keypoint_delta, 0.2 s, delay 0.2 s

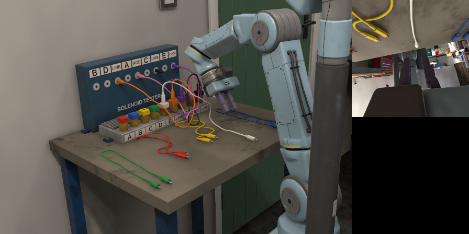R 131 419 1196, 36 81 -47, 78 2 63, 21. Camera 504, -2 34 94, 100 5 0

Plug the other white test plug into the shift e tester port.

R510524499520477479520475479
